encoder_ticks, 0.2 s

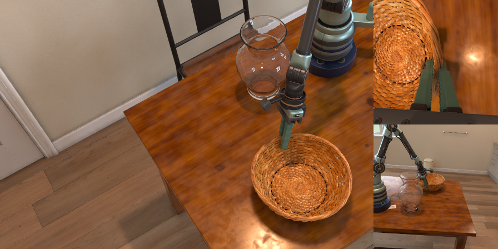R joints 12 18 130 11 -133, 395 -87 70, 35 -8 -93, -82 -52 -26, 9. Camera 1135 -10 1306, -50 -25 -83, -25 96 -13
2189,2256,3530,2169,538,9

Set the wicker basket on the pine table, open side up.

2193,2258,3528,2173,528,46
